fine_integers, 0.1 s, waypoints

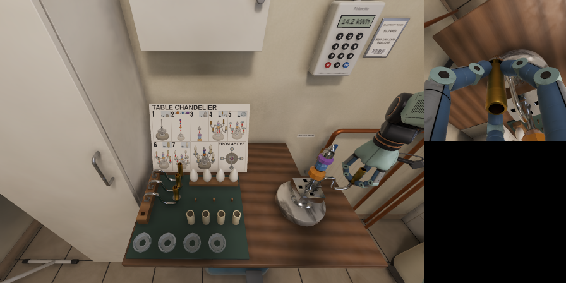R 420 -258 163, 0 1 -100, -52 85 1, 12, tips 0 -13 146, 13 8 146, -13 7 146. Base. Head 0 41. Camera 60 210 636, 75 0 -66, 0 -100 0
42028,-25791,16305,8529,-30208,-113,1249,0,-1325,14565,1253,787,14567,-1268,743,14593,0,0,0,-3,7163

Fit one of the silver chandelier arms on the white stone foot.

42048,-25709,15688,8500,-30230,-116,131,0,488,13552,-1217,-545,12870,1224,-709,12702,75,-81,-1,-49,7171
